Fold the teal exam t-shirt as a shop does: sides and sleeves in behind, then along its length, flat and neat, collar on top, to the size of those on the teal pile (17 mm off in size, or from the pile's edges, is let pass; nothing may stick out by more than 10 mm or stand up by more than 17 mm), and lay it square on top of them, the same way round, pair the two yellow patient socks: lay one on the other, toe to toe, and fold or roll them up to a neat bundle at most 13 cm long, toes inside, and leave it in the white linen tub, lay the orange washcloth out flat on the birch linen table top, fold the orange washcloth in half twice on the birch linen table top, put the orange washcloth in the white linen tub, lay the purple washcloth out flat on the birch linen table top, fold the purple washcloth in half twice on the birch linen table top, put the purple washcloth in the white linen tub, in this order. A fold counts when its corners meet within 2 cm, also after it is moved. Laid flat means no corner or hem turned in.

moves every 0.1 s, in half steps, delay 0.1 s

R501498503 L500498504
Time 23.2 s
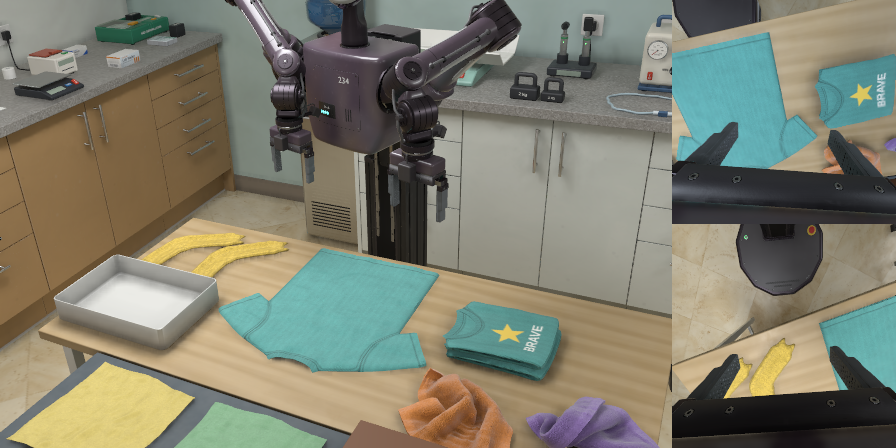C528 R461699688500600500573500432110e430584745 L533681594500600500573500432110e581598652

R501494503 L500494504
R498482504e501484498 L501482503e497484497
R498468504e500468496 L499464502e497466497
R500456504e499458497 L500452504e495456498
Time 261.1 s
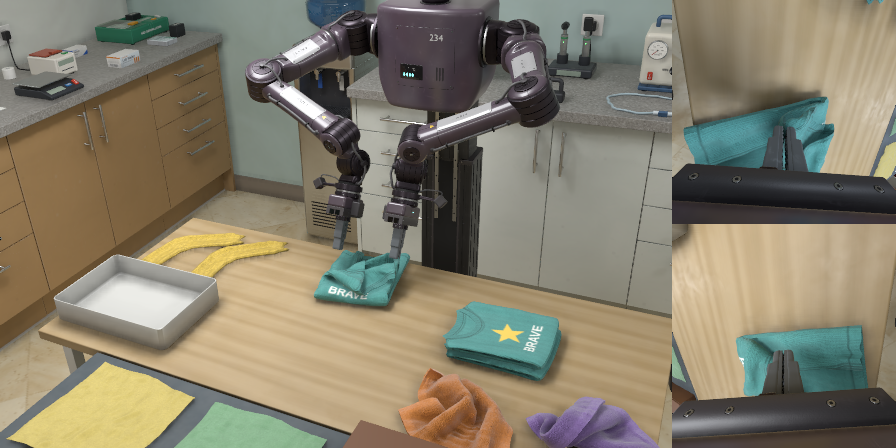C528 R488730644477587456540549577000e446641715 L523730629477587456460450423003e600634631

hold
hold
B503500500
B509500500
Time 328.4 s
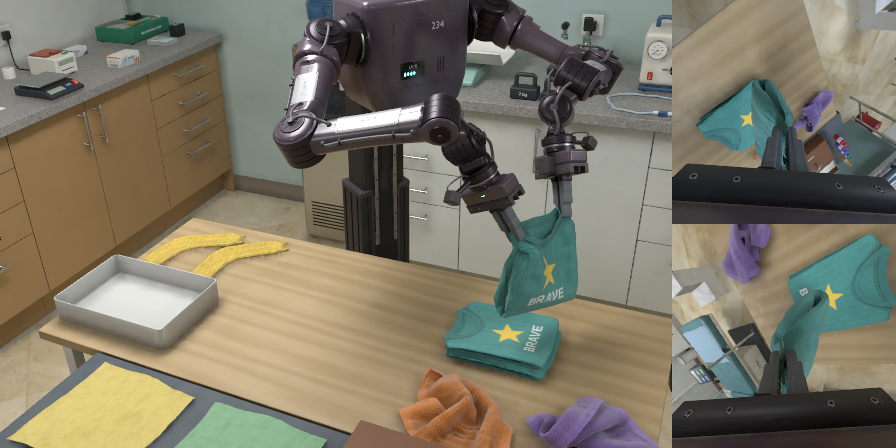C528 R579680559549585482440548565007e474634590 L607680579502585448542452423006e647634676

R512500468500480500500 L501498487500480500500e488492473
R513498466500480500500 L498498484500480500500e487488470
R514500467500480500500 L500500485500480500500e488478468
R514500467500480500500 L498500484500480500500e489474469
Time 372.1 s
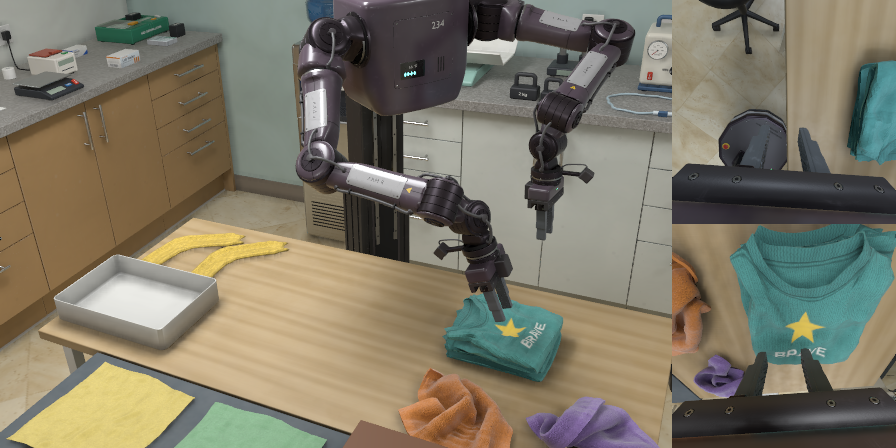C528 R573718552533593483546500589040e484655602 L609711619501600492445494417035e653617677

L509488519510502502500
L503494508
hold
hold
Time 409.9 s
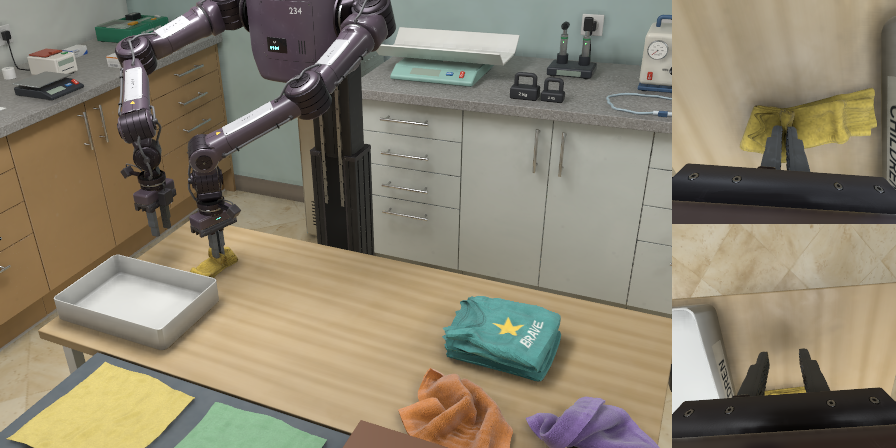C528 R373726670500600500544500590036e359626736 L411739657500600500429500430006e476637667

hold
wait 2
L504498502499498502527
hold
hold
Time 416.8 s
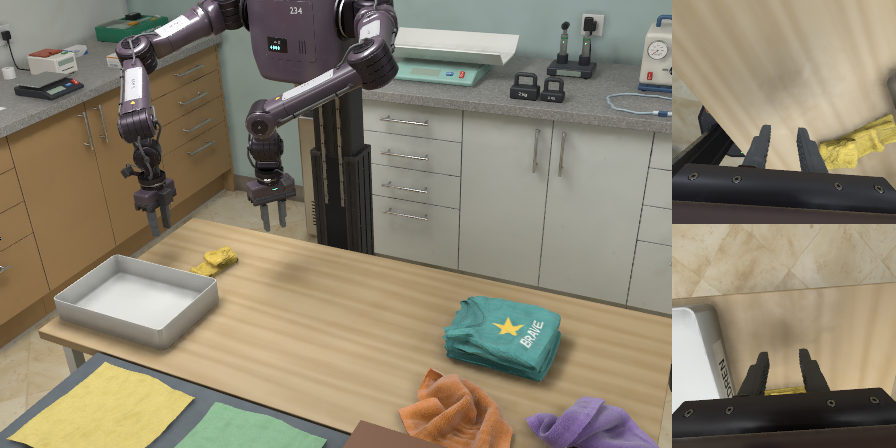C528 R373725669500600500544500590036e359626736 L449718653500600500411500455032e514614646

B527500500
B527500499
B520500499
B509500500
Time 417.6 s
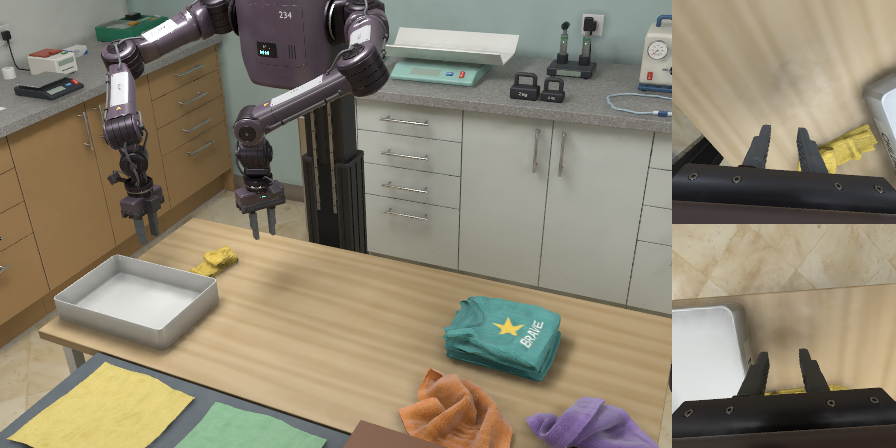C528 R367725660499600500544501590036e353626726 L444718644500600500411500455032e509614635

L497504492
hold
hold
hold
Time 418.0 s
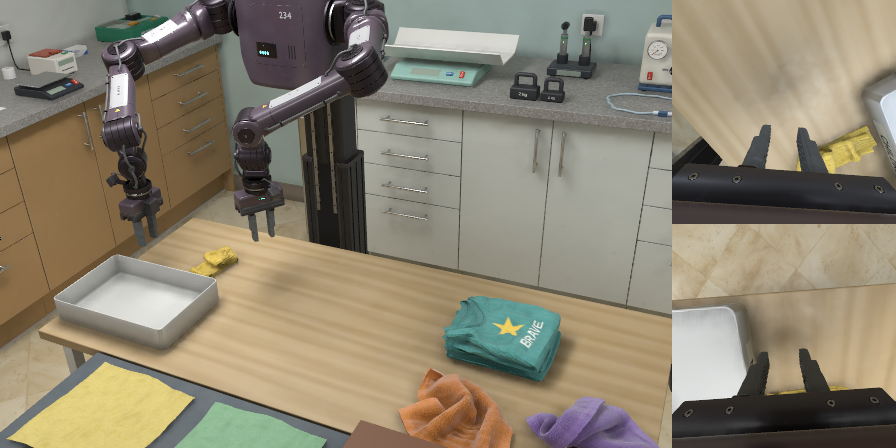C528 R366726658500600500544500590036e353626725 L443719642500600501411501455032e508614636

hold
R525498493500500500496 L512496497500504500500
R548500480 L522496490500508500500
R563502471 L532494486500512500500
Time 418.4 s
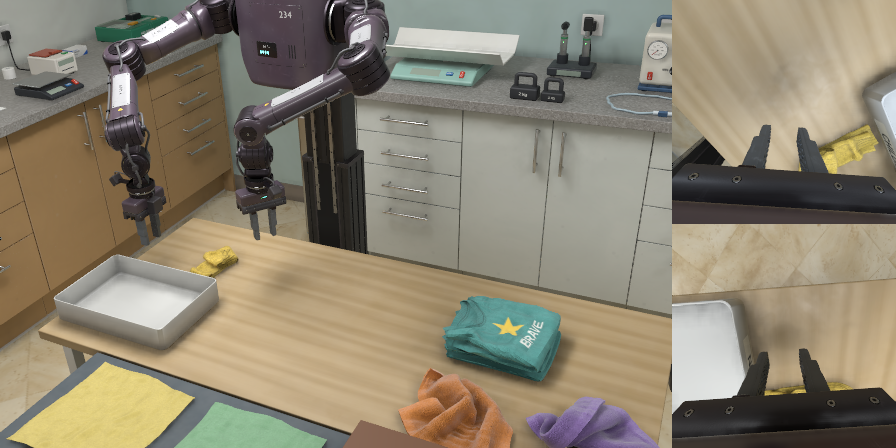C528 R369725658500600500544500590036e354627724 L444718643500600500410500456032e509613635

R569502467 L540494483500514500500
R572502466 L546492481499514502500
R568504469 L548490480499516502500
R562508468 L549488478500522500500
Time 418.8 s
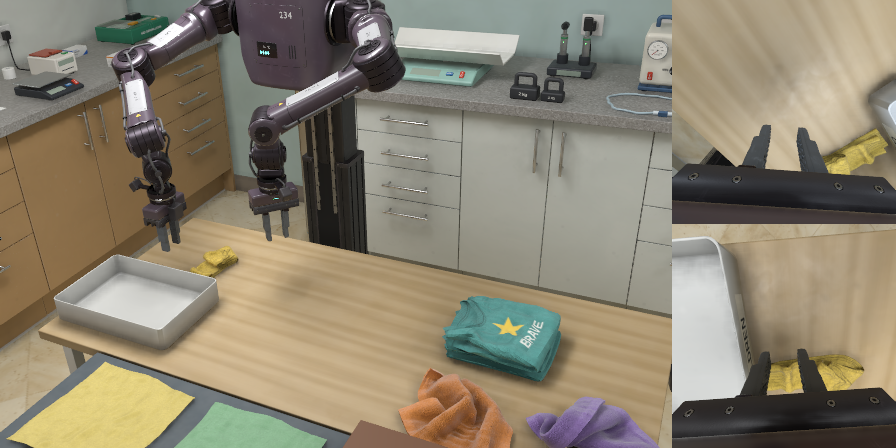C528 R385727649500600500544500590032e362629715 L454717638499600500406499466032e517611635

R553514469 L549488478500526500500
R543522471 L549490478498526499500
R536528477 L546490479498526499500e528482506
R528528482 L541490481500522500500
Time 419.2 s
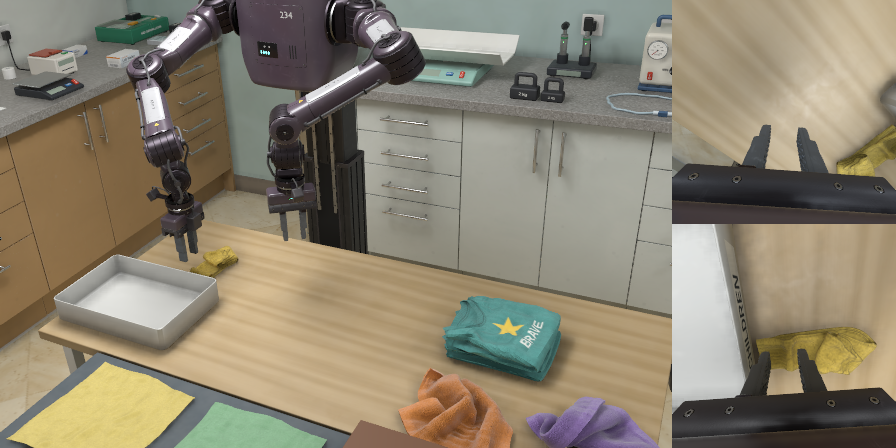C528 R396731642500600501544500590032e373632707 L465715632500600500401500485032e528608636

R520524485 L533492484500518500500
R511514494 L518496493
L504496500501504498500
hold
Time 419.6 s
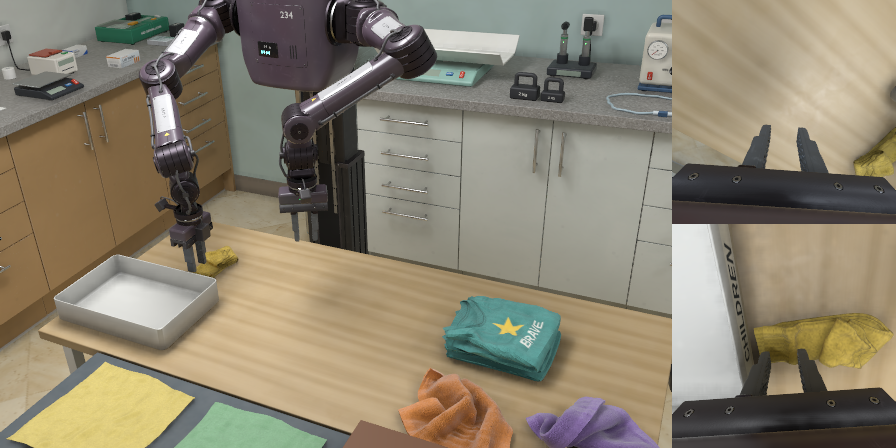C528 R400735639500600500544500590032e381634703 L471713629499600500400499496032e534605638

hold
hold
hold
R500498504
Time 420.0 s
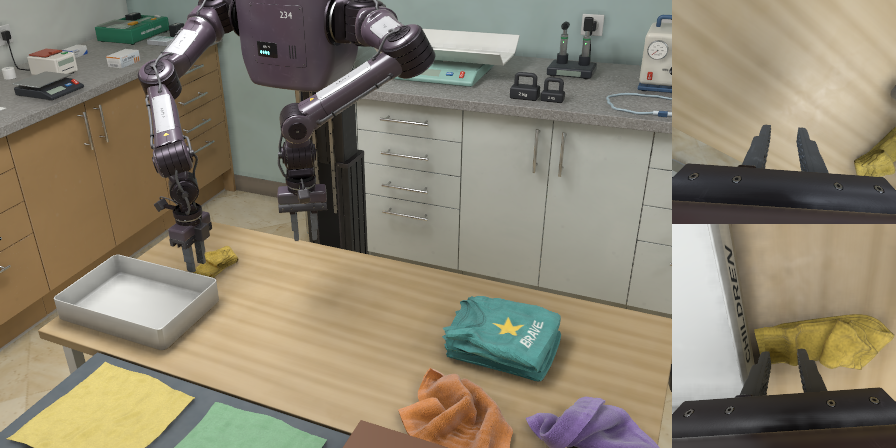C528 R400735639500600500544500590032e380634703 L470713629500600500400500497032e533605638

R498498505
hold
hold
hold
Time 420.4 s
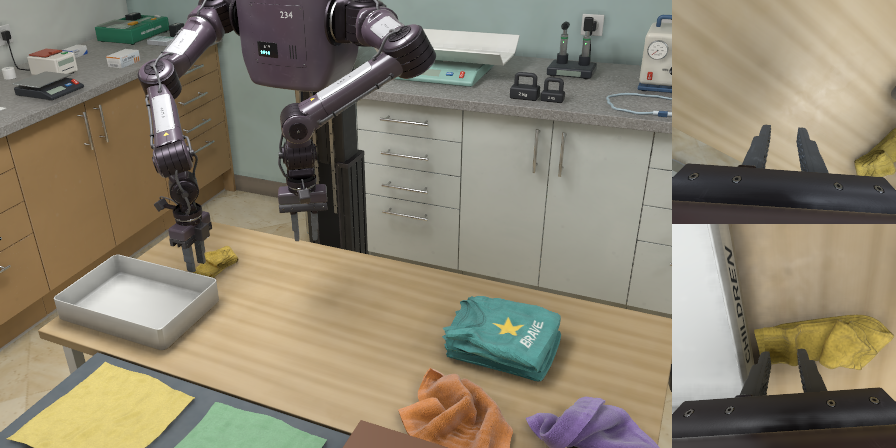C528 R399735639500600500544500590032e380634704 L470713629500600500400500497032e533605638

hold
R499506502
R500516500
R500524500
R500526500
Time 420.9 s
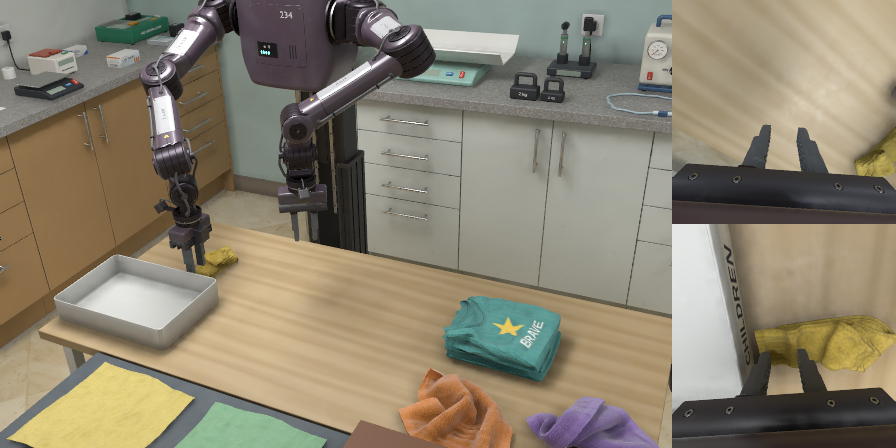C528 R399737639500600500544500590032e382635703 L470713629500600500400500497032e533605638

R497524501498500499500
R497520501
hold
R500502504
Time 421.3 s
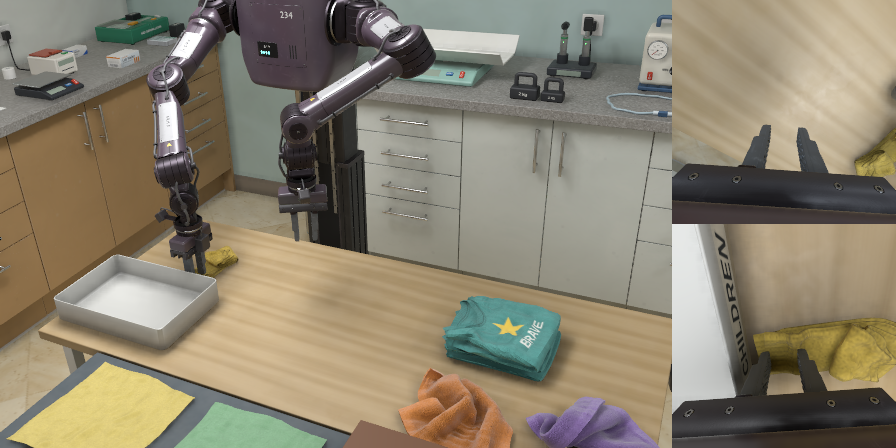C528 R399743638500600500544500590032e386638702 L470713629500600500400500496032e533605638

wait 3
R500498504
R500500504
R500504504
R500504504
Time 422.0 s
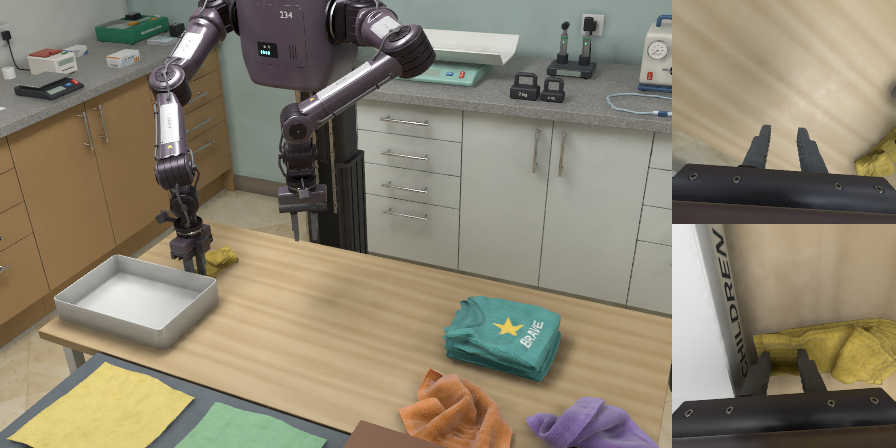C528 R399744638500600500544500590032e387638702 L470713629500600500400500497032e533605638

R500504504
R498504504
R500504504
hold
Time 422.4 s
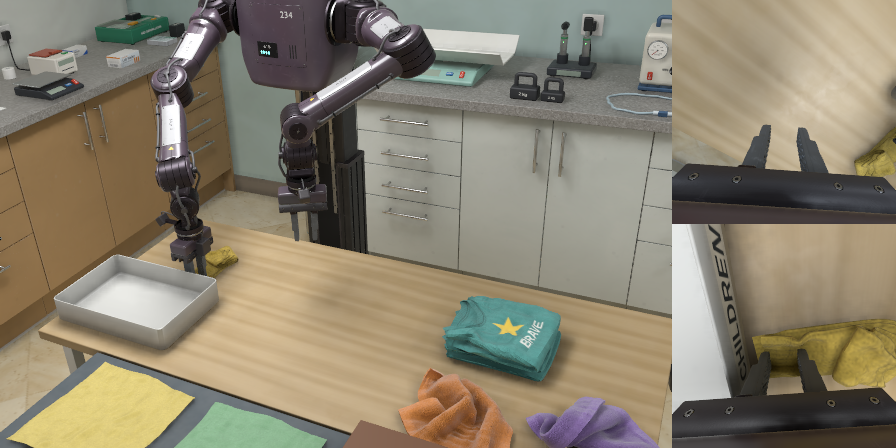C528 R399745638500600500544500590032e388639702 L470713629500600500400500497032e533605638

L499500502
hold
hold
hold
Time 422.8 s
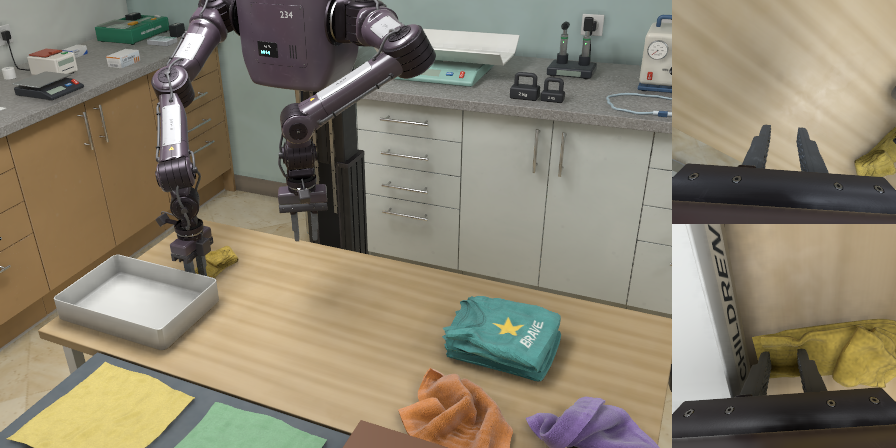C528 R399745638500600500544500590032e388639702 L470713629500600500400500497032e533605638

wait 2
R499504506500500500495
R501504507
R502502510
R501504512500500500495
R501504512500500500495
R503504512501500498495
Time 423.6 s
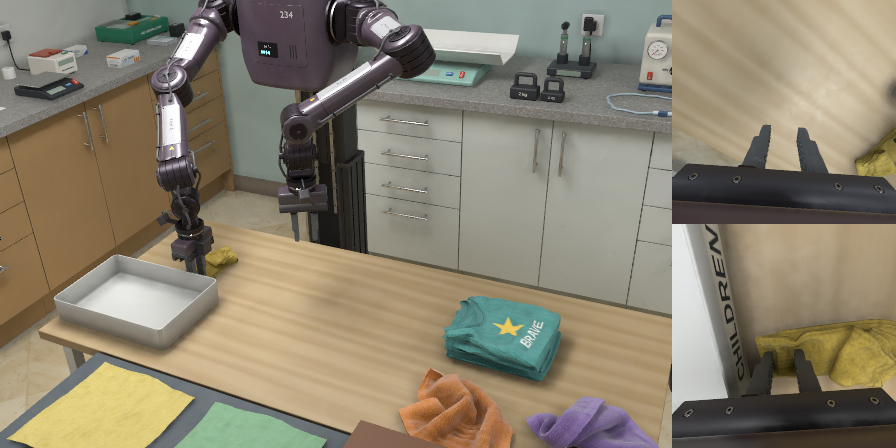C528 R399745638500600500544500590025e387639702 L470713629500600500400500497032e533605638

R503504512501500498495
R503504512500500500495
R503504512500500500495
R503504512500500500495
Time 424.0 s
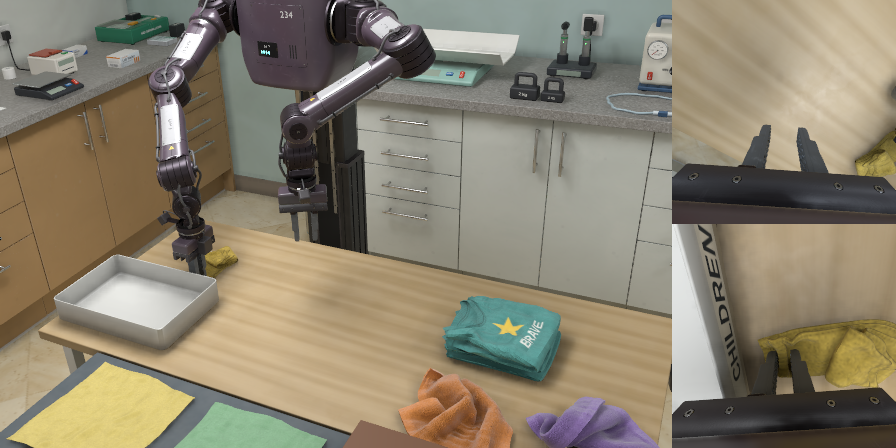C528 R400745639500600500544500590015e386639703 L470713629500600500400500497032e533605638

R501504512500500500496
R500504509501500498497
R501504507501500498497
hold
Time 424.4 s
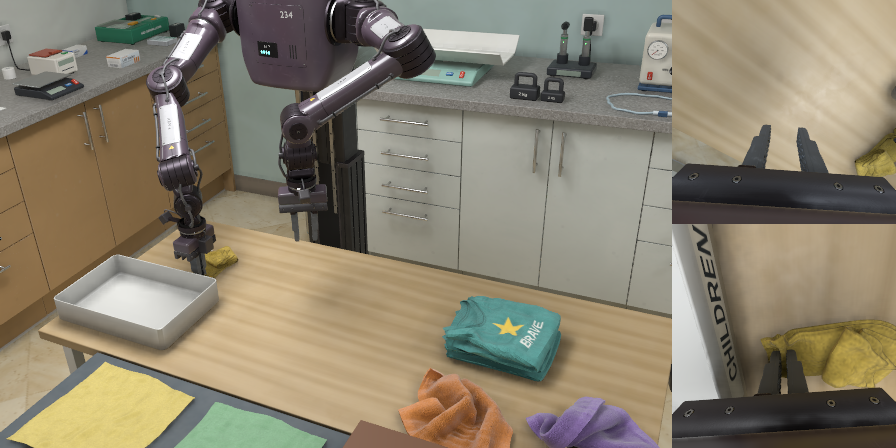C528 R400745640500600499544500590006e385639704 L470713629500600500400500497032e533605638

hold
R499506508
R499506506500500500497
hold
hold
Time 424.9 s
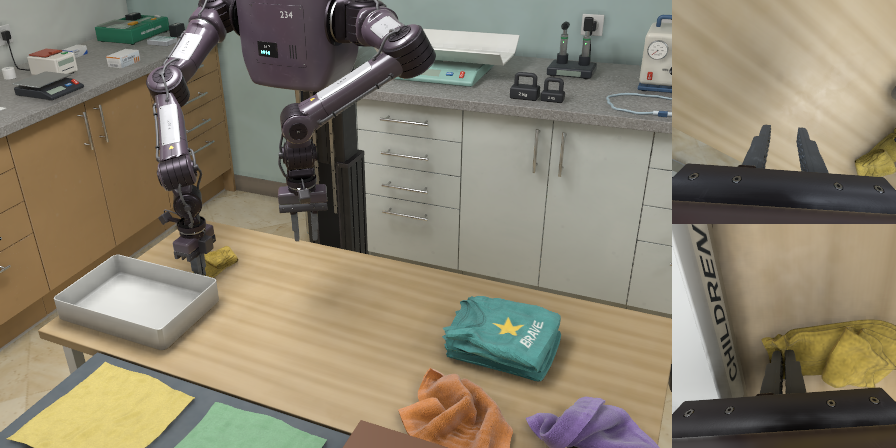C528 R401745640500600499544501590003e385639704 L470713629500600500400500497032e533605638

R499506508500500500504
hold
hold
R499496506497500503500
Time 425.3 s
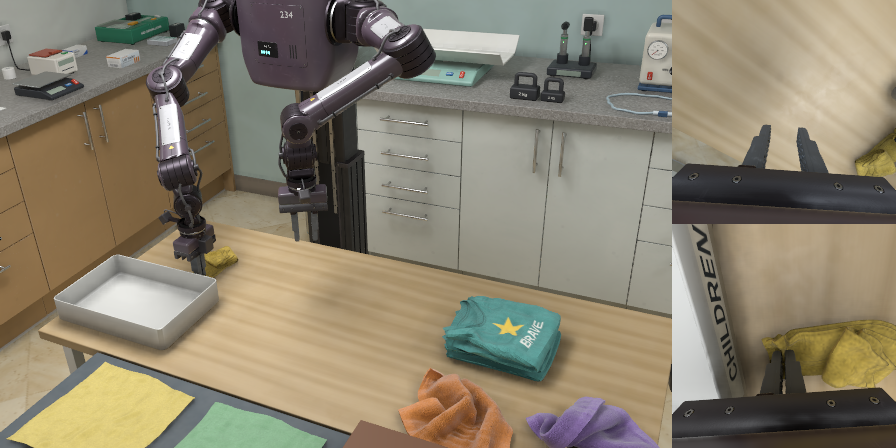C528 R400745640500600499544501590003e384639704 L470713629500600500400500497032e533605638

R500490509491502505500
R500484509486502507500
R502478510483502510500
R504474511481504509500
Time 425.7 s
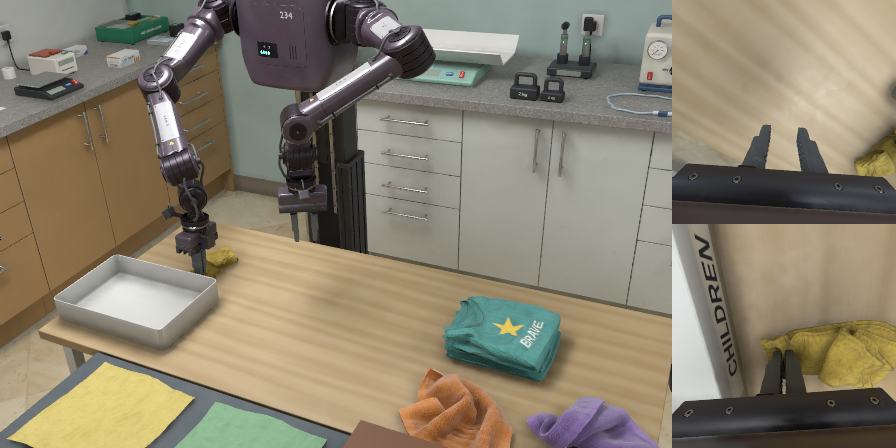C528 R401743641495600492544510589003e378639707 L470713629500600500400500497032e533605638

R504474511481504509500
R506476511481504509500
R507480514483502510500
R505484513485502509500
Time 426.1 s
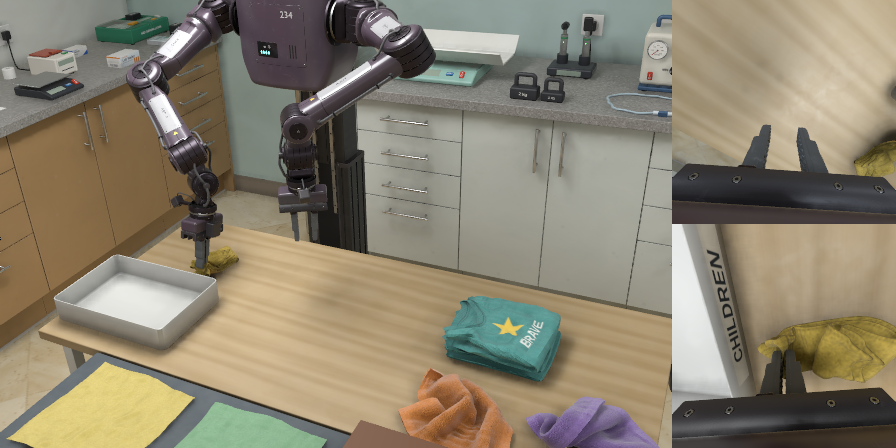C528 R402737643488597478546526585003e370638713 L470713629500600500400500496032e533605638

R502486510486502507500
R502492505
R500498504
hold
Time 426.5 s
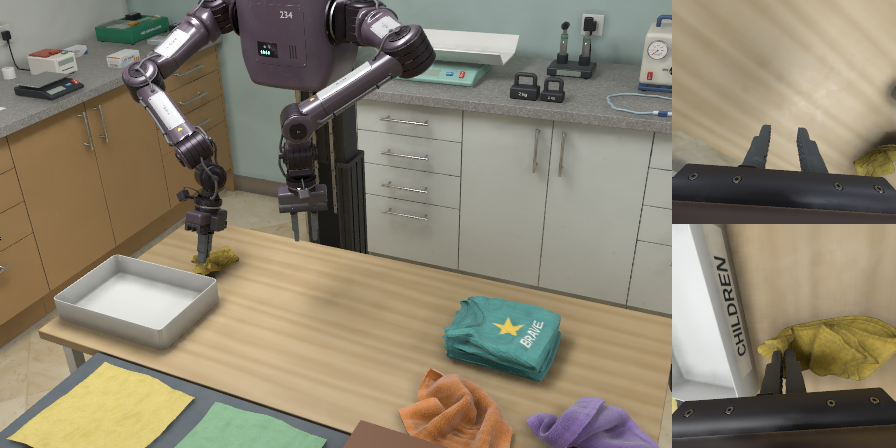C528 R403735644484594471545534583003e367638715 L470713629500600500400500497032e533605638

hold
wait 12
R501492507494502504500
R506486511489504506500
R509484515486504507500
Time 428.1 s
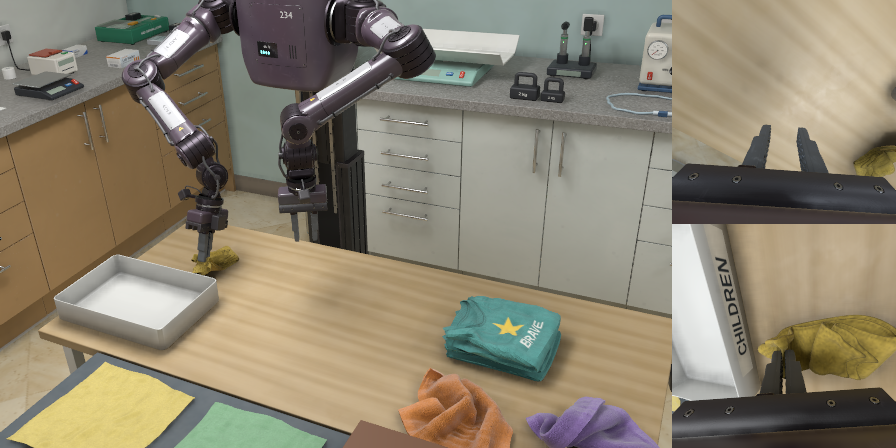C528 R403734645482593468545537581003e366638716 L470713629500600500400500497032e533605638

R508484517483504508500
R508486517480506511500
R510488517480506511500
R513492521480506511500
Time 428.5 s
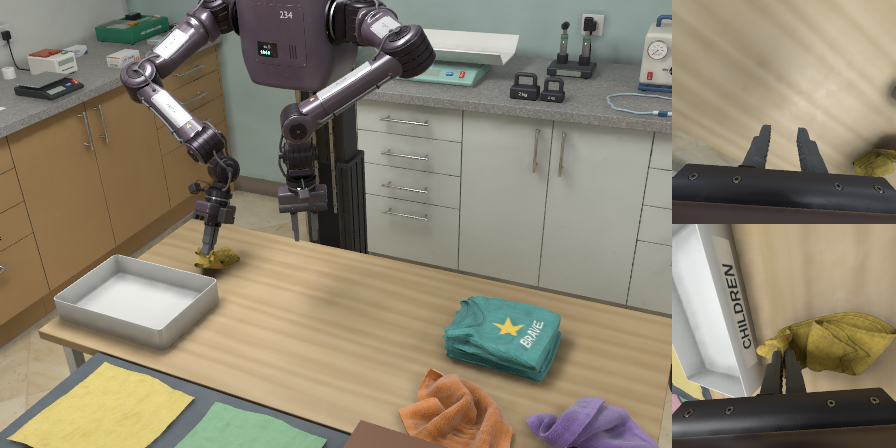C528 R405731648474587457545550574003e365638718 L470713629500600500400500497032e533605638

R513496521479506513500e509504493
R514500523480506515500
R514500523480506515500
R516502524479508513500
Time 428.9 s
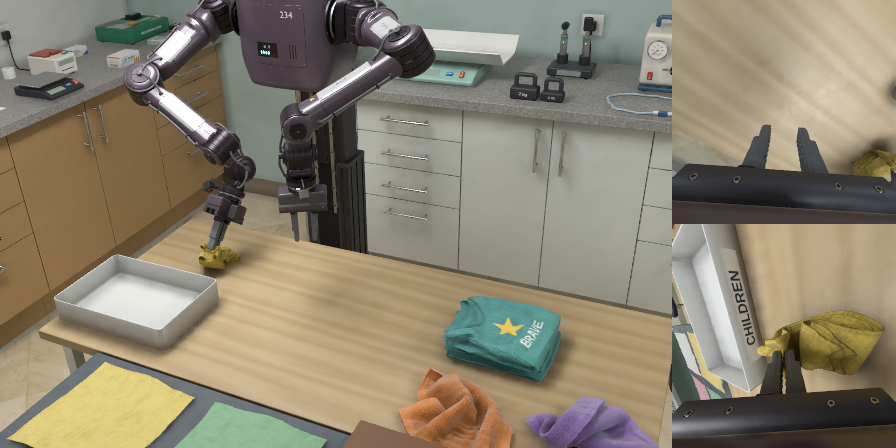C528 R408731652463576447542565563003e366640718 L470713629500600500400500497032e533605638

R515502522479508513500
R514506519482506512500
R512508518484504511500
R509510515486504511500
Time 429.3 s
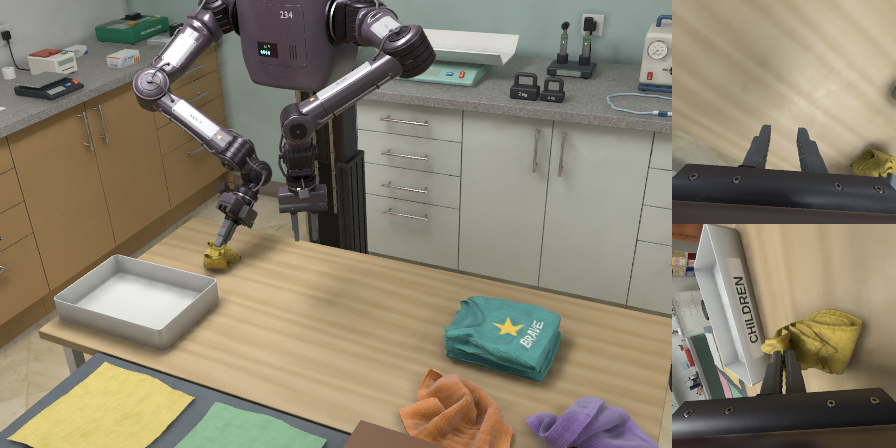C528 R412732656454564438539577551003e371643715 L470713629500600500400500497032e533605638

R507512514486504511500
R508512512488504508500
R507510509491504507500
hold
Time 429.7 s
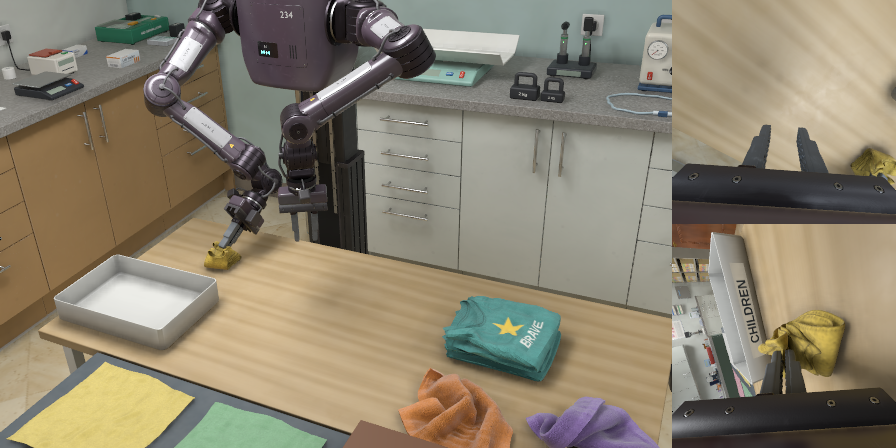C528 R413735659448554434534584542003e378647713 L470713629500600500400500497032e533605638

R500500504
hold
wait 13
R498500504500500500512
hold
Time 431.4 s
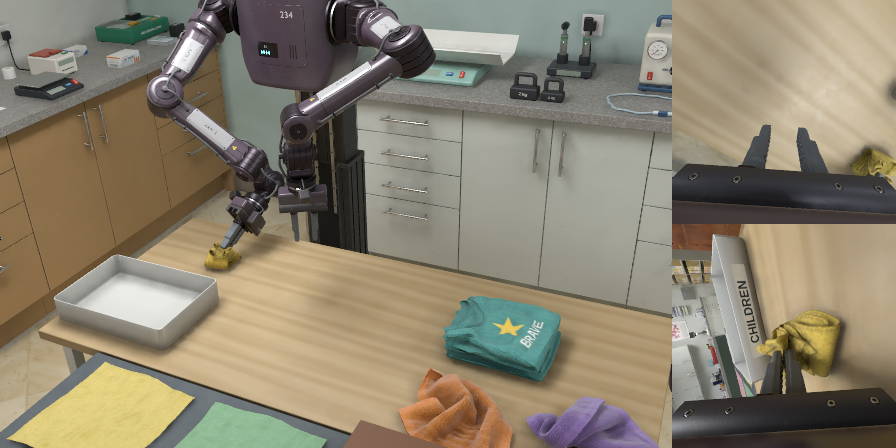C528 R414735659447553434533585541003e379648713 L470713629500600500400500497032e533605638

hold
hold
hold
hold
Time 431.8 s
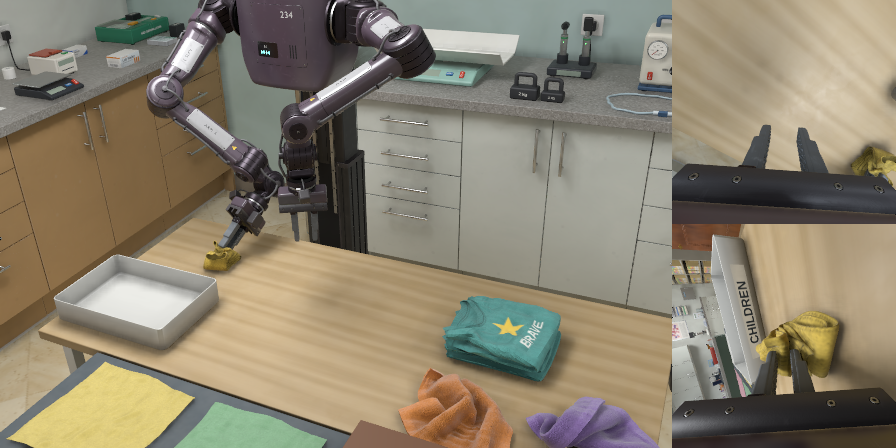C528 R414736659447553434533585541015e379648713 L470713629500600500400500497032e533605638

hold
hold
hold
hold
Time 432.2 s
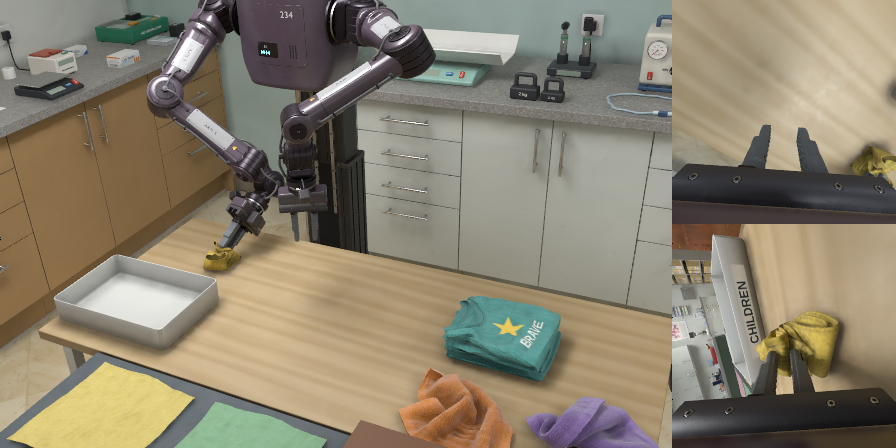C528 R414736659447553434533585541015e379648713 L470713629500600500400500497032e533605638

hold
hold
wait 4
R508498512
R515498522501500498500
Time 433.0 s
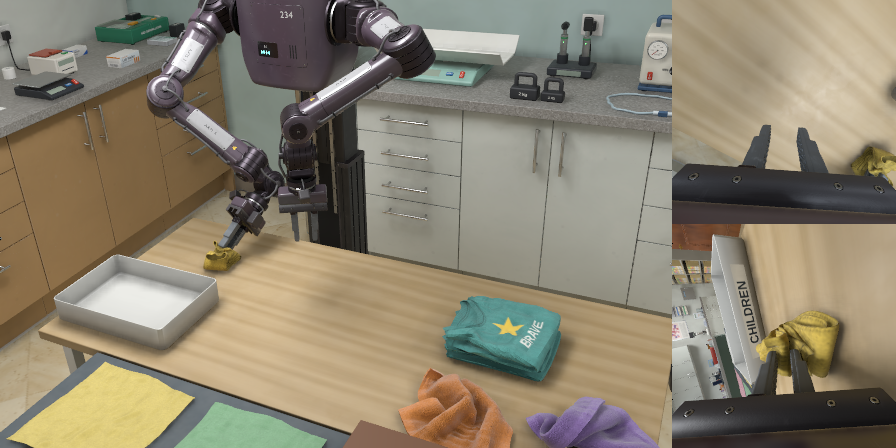C528 R414735659447553434533585541015e379648713 L470713629500600500400500497032e533605638

R518496528504500495500
R519492530506500496500
R517488527509500493500
R512486523514498489500
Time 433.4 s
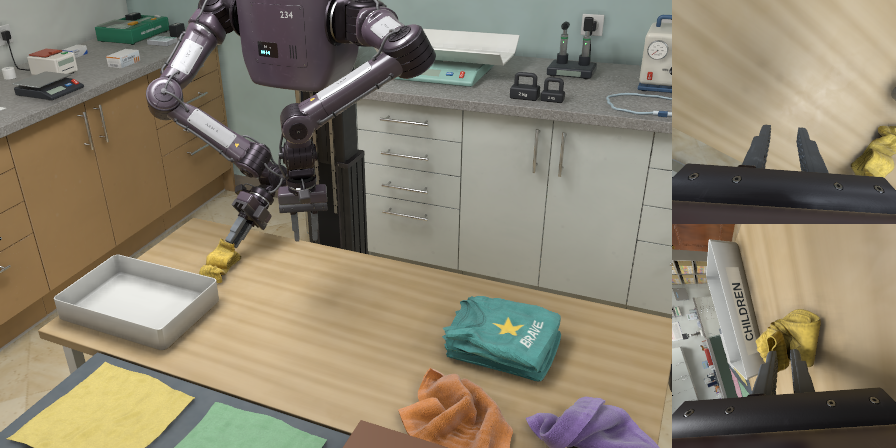C528 R418735665448557436536582545015e378650715 L470713629500600500400500497032e533605638

R507480518517498486500
R508476517517498486500
R506472511515498487500
R503474508513498490500
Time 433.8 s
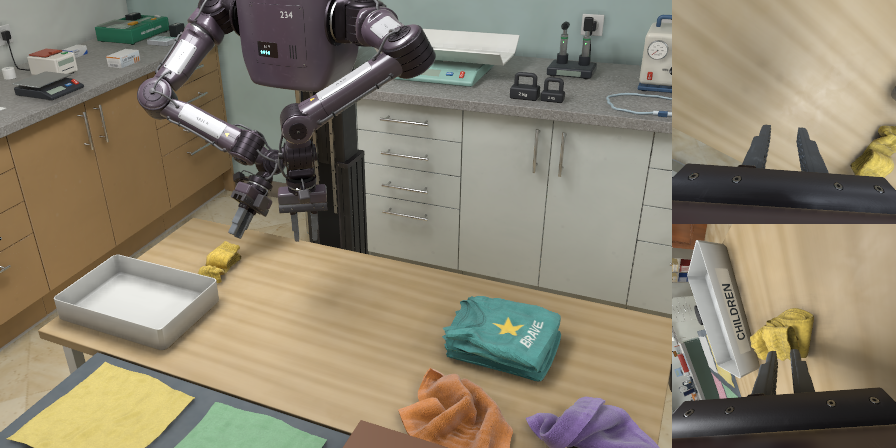C528 R420730668456570444543571555015e371652723 L470713629500600500400500497032e533605638

R500484504507500494500
hold
R499500502500500500500
R499500502
